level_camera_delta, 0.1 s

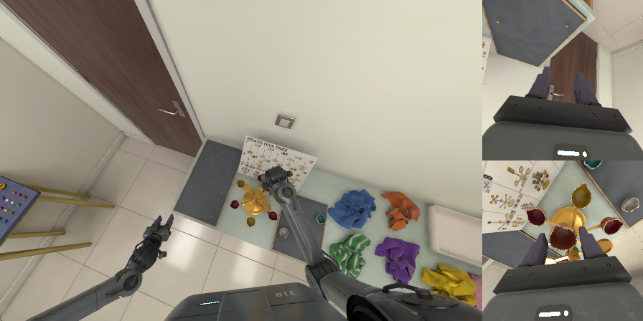R 139 837 177, 0 100 0, 53 0 -85, 62. L -370 839 20, -7 74 67, -100 0 -10, 47. Base. Head -6 69. Camera 1078, 0 93 36, 100 0 0

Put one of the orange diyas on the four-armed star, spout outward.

R500500499500500500504 L500500500 B500500500 E501500
